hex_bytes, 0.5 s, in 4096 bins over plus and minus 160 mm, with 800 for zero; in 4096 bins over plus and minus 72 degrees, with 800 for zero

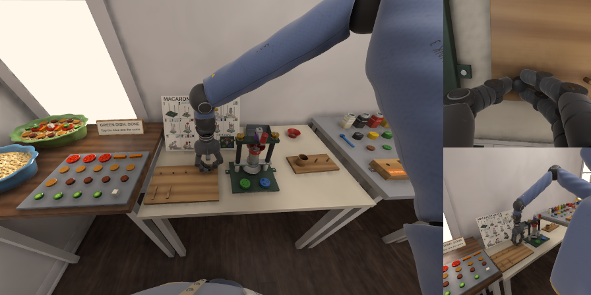R -62 550 467, 0 100 0, -100 0 -5, 10, tips 0 -18 176, 15 14 177, -15 15 178. Head 8 42. Camera 587, 0 67 74, 100 0 0

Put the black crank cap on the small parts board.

804802805800800800C898007538048008CA8028008C2803800800
